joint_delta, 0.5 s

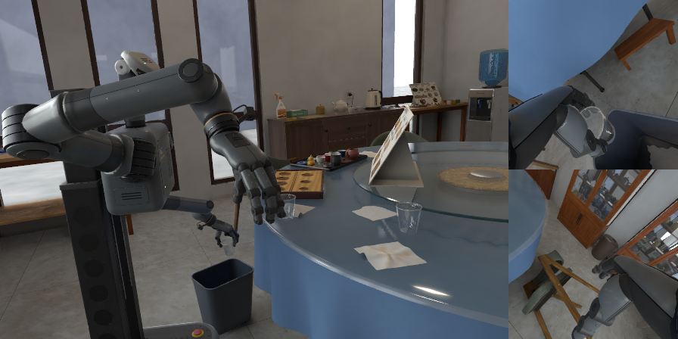R joints 79 138 -70 109 -93 77 -127, 377 -559 1002, 1 0 -100, 50 -87 1, 96, tips 17 -13 122, 29 106 123, 6 107 125, -18 107 121. L joints -30 24 20 87 69 -35 -61, 285 546 431, 10 11 -99, -99 10 -9, 53, tips 17 -11 124, 26 -79 125, 6 -82 125, -13 -42 60. Torso joints 483. Base. Camera 343 -1183 1212, 6 97 -23, 99 -8 -7

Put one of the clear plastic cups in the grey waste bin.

L555437498359465617507485t500496500i500502500m500502500r500500500
